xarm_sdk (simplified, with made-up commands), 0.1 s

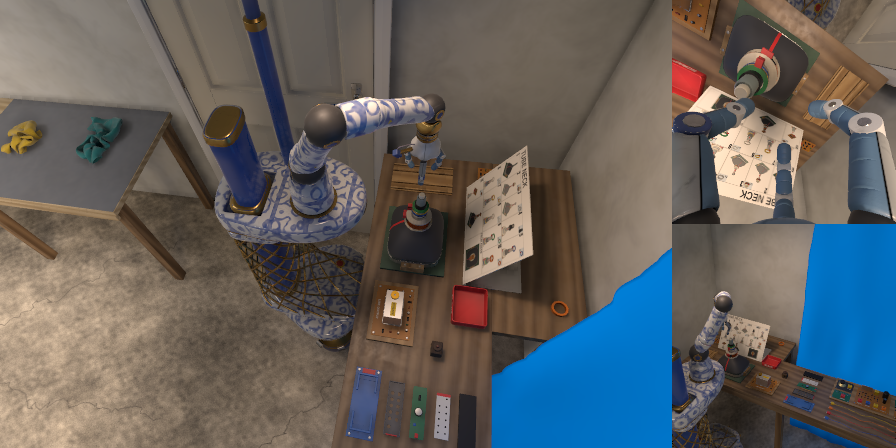R 402 87 332, 0 0 -100, -1 100 0, 64, tips 0 -44 147, 33 19 146, -33 19 147. Base. Camera 391 -773 1366, -18 51 -84, 98 20 -8
arm.set_servo_cartesian([401.5, 87.3, 332.0, -179.8, 0.2, -179.7])
arm.set_gripper_position(385)
arm.move_thumb(0.0, -43.8, 146.6)
arm.move_index(33.0, 19.1, 146.4)
arm.move_middle(-33.5, 19.4, 146.7)
base.move(0.0, 0.0, 0.0)

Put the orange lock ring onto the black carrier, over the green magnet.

arm.set_servo_cartesian([401.7, 86.9, 331.9, -179.8, 0.2, -179.7])
arm.set_gripper_position(362)
arm.move_thumb(0.0, -39.7, 146.1)
arm.move_index(31.2, 18.0, 146.1)
arm.move_middle(-32.5, 19.0, 146.7)
base.move(7.7, -5.5, -1.9)
